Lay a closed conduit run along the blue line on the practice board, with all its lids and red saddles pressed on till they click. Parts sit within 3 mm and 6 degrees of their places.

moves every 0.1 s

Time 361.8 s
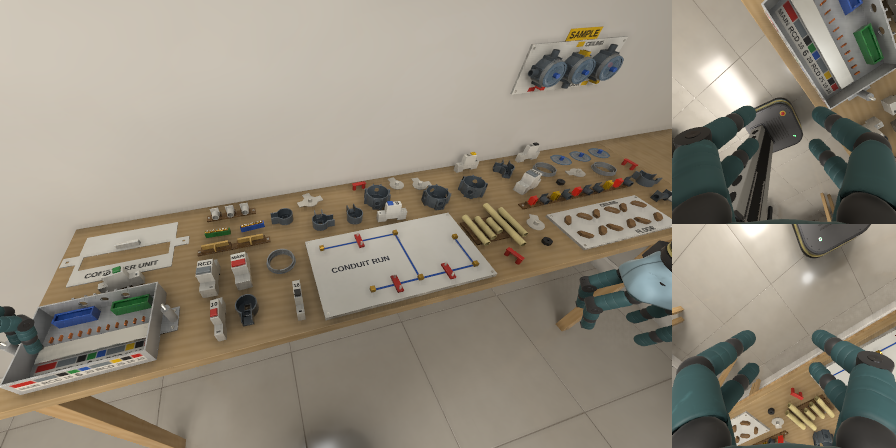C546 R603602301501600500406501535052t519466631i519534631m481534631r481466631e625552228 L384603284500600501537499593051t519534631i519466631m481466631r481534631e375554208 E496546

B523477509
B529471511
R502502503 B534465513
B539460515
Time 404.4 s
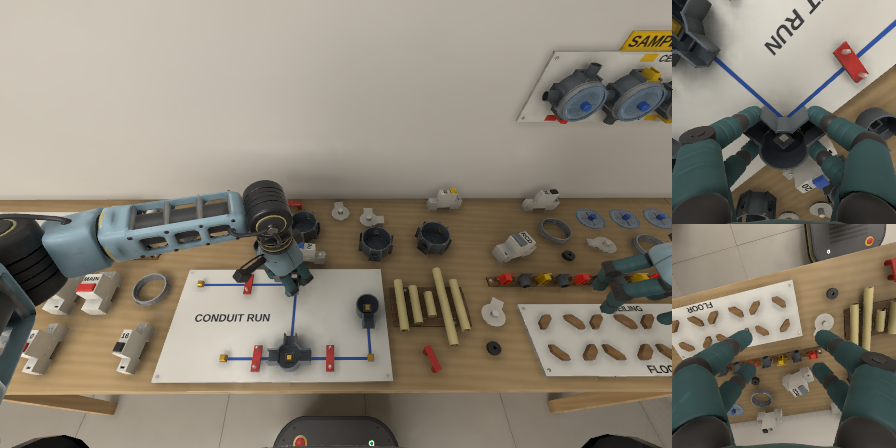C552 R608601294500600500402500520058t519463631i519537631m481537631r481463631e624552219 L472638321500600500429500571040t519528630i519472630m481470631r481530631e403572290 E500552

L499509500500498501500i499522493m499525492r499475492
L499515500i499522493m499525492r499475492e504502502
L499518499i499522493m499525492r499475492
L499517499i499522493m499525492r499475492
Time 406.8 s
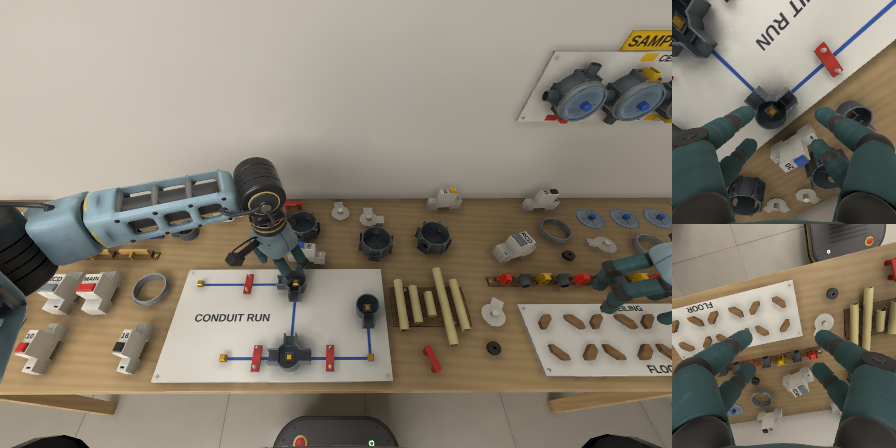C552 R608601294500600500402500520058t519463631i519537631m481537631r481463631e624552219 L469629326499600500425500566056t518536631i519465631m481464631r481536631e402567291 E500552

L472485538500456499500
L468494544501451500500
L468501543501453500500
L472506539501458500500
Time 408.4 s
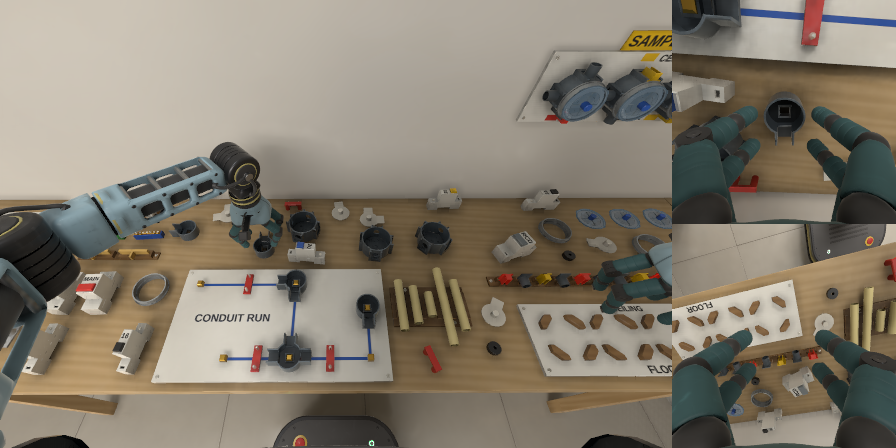C552 R608601294500600500402500520058t519463631i519537631m481537631r481463631e624552219 L452643350500600500400500494047t518532631i519469631m481468631r481531631e406573291 E500552

L499528499500500500500t500501500
L499517499
L499508499
hold
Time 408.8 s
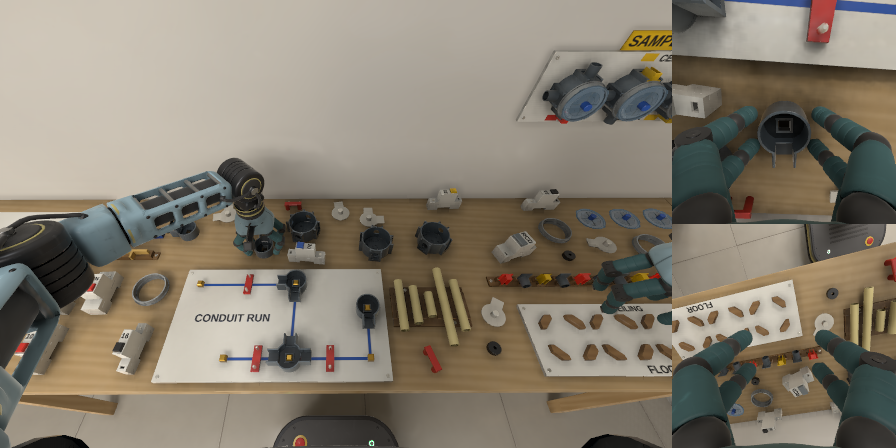C552 R608601294500600500402500520058t519463631i519537631m481537631r481463631e624552219 L452651350500600499400500494050t518533631i519467631m481467631r481533631e408576291 E500552

Lr500501500
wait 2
Lt500495500i500505500m500505500r500495500
hold
Lt500495500i500505500m500505500r500495500
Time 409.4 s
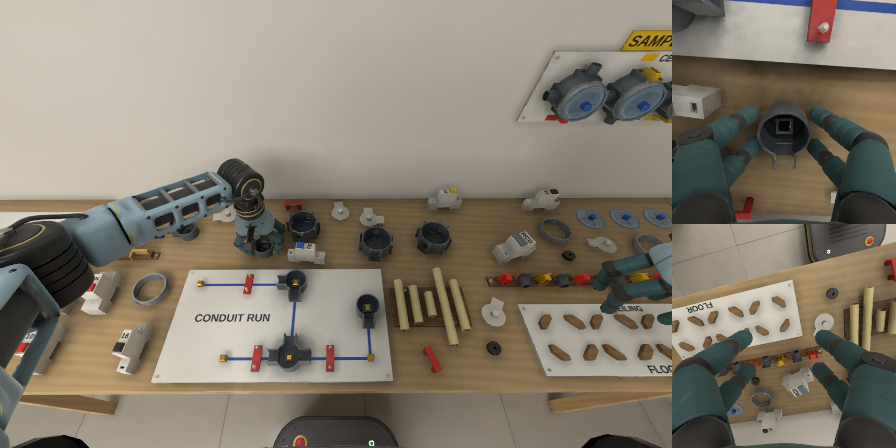C552 R608601294500600500402500520058t519463631i519537631m481537631r481463631e624552219 L452651350500600500400500494044t518530631i519470631m481470631r481530631e408576291 E500552

Lt500495500i500505500m500505500r500495500
Lt500495500i500505500m500505500r500495500
Lt500495500i500505500m500505500r500495500
Lt501500500i500499500m500505500r500495500
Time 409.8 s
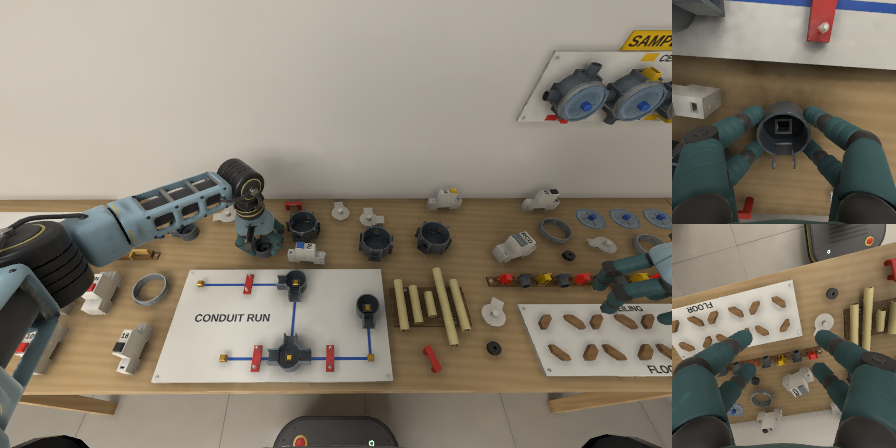C552 R608601294500600500402500520058t519463631i519537631m481537631r481463631e624552219 L452651350500600500400500494036t519526631i519473631m481474631r481525631e408576291 E500552

Lt500496499i500505499m500505499r500495499
Lt500490497i500516496m500515496r500486496
Lt500488496i500519494m500518494r500483494
L500494499
L500485499e497491502
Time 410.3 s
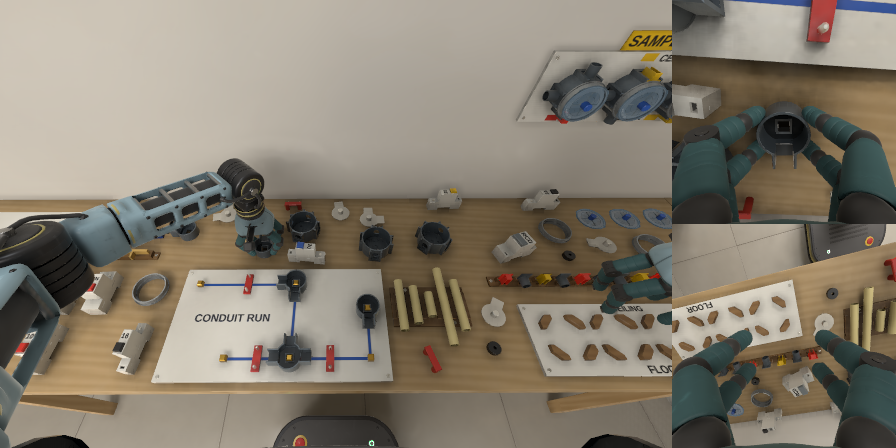C552 R608601294500600500402500520058t519463631i519537631m481537631r481463631e624552219 L452650350500600500400500494032t519524630i519475631m481476631r481523631e408576291 E500552

L499474499
L497466498
L492459497
L484451494t499488497i500520494m500519494r500482494
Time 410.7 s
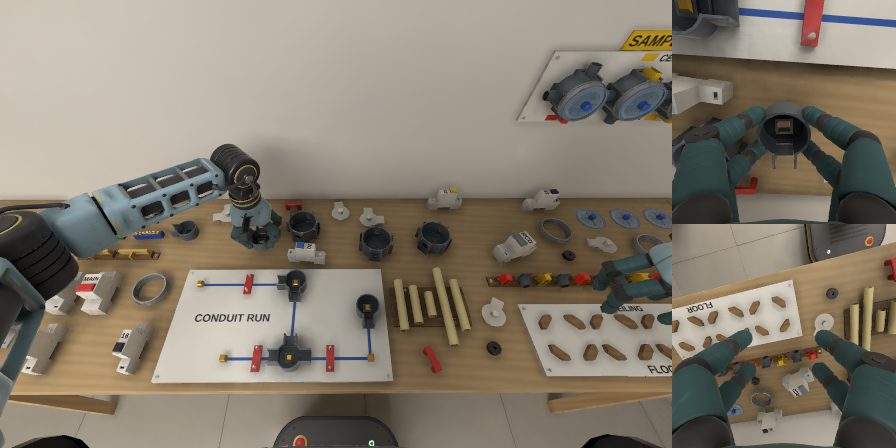C552 R608601294500600500402500520058t519463631i519537631m481537631r481463631e624552219 L452640350500600500400500494032t519524630i519475631m481476631r481523631e404571291 E500552

L476453492500507500500t499487496i500522492m500521492r500479492
L472463491500520500500t499485495i500524491m500523491r500477491
L470476491500535500500
L470485491499546500500
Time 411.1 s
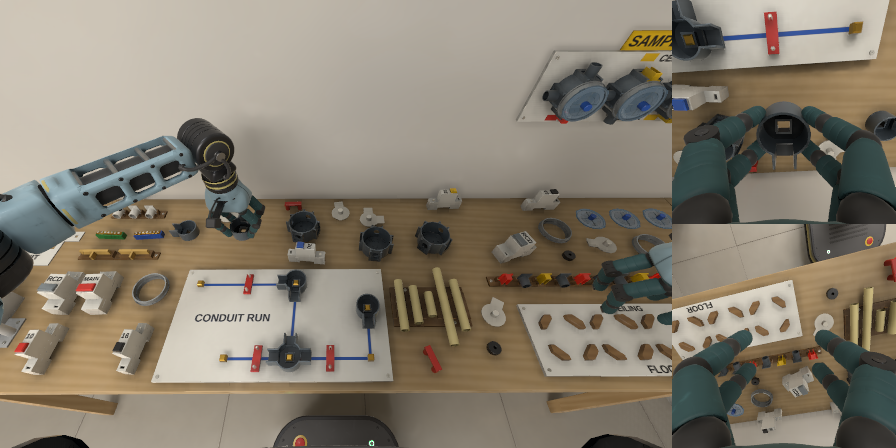C552 R608601294500600500402500520058t519463631i519537631m481537631r481463631e624552219 L445628348500600501400500506031t519523630i519476631m481477631r481523630e396565287 E500552

L467491490499552500500
L463495488500555500500
L458497486500556500500
L453499485500556501500
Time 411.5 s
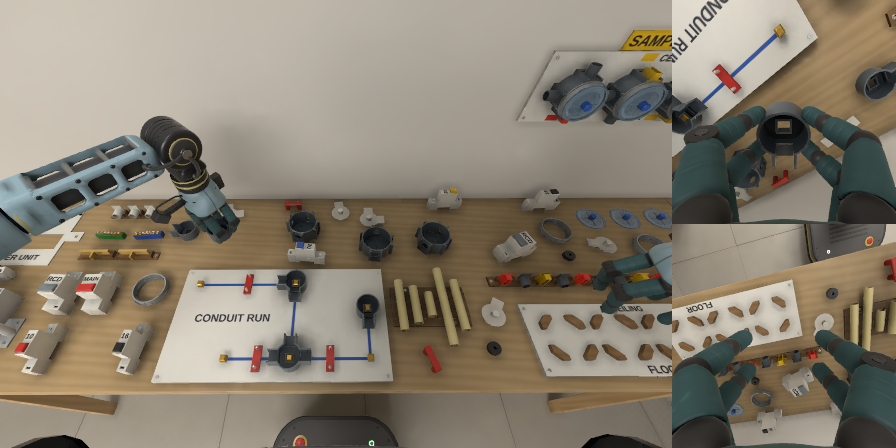C552 R608601294500600500402500520058t519463631i519537631m481537631r481463631e624552219 L432625344500600500426500568031t519523630i519476631m481476631r481523630e389562280 E500552

L451500485500556501500
L451500485500556500500
L451500485500556500500
L451499485500556500500
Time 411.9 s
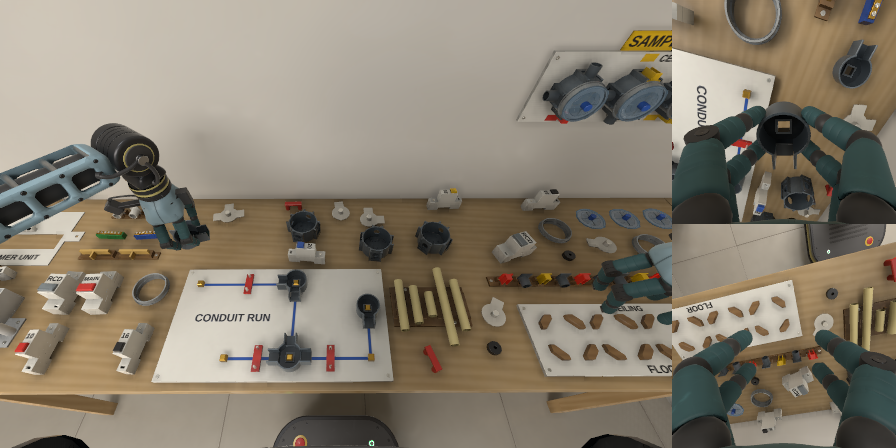C552 R608601294500600500402500520058t519463631i519537631m481537631r481463631e624552219 L416625339501600500482500598031t519523630i519476631m481476631r481523630e381560271 E500552

L455499486500552501500
L462499487500545501500
L473499491500532501500
L485500494500518500500
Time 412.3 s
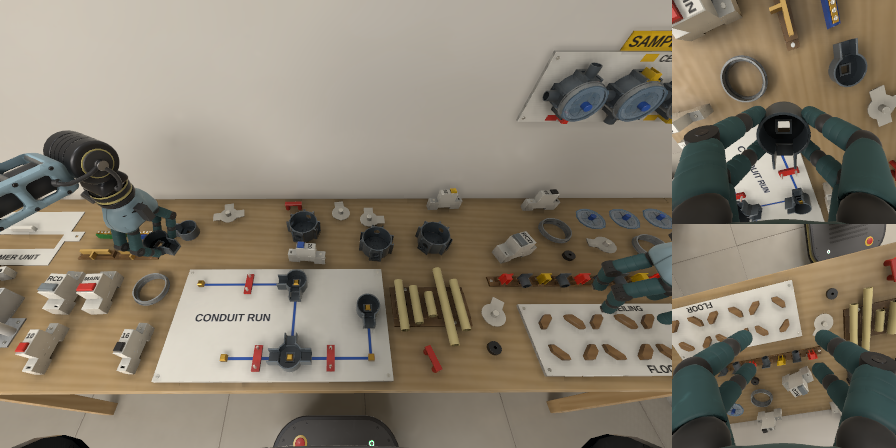C552 R608601294500600500402500520058t519463631i519537631m481537631r481463631e624552219 L403625335500600500535500594031t519523630i519476631m481476631r481523630e377559264 E500552

hold
L498500499t499488497i501521493m501520493r501481494
Lt499491498i501517495m501516495r501485496
L500499499500500501500i501517495m501516495
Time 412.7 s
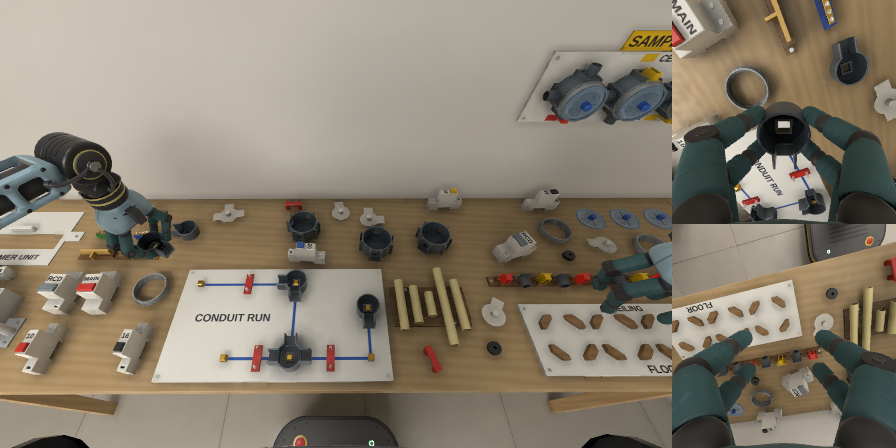C552 R608601294500600500402500520058t519463631i519537631m481537631r481463631e624552219 L401625335501600500541500591032t519524630i519476631m481476631r481523631e377559263 E500552

L500499499i501517495m501516495r501484495
Li501517495m501516495r501484495
hold
B499495504
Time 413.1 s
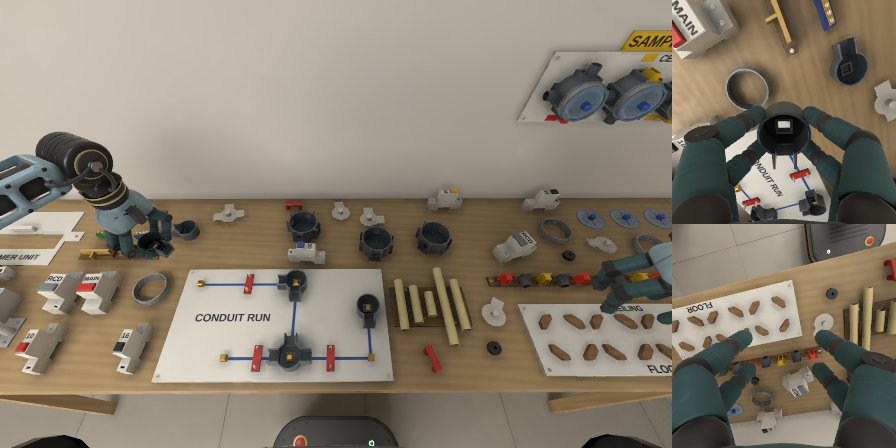C552 R608601294500600500402500520058t519463631i519537631m481537631r481463631e624552219 L401625335500600500541500591032t519524631i519476631m481476631r481524631e377559263 E500552

B497486511
B496475520
B494465527
B493456533
